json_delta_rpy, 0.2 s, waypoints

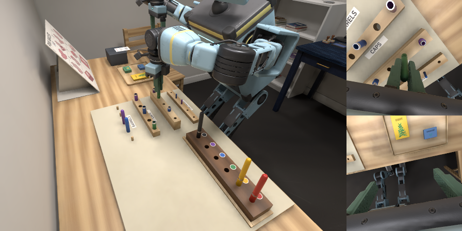R 340 -207 245, 0 0 -100, 0 -100 0, 110. L 472 84 103, 0 -1 -100, -84 -54 0, 13. Base. Camera 759 741 534, -38 -68 -63, -88 47 2

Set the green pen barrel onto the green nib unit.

{"right": {"position": {"x": 0.0, "y": -0.1, "z": 0.0}}, "left": {"position": {"x": 0.0, "y": -0.1, "z": 0.0}, "rotation": {"roll": 0.1, "pitch": 0.0, "yaw": -0.3}, "grip": 0.00}, "base": {"forward": -0.1, "left": 0.1, "turn_left": 0.0}}
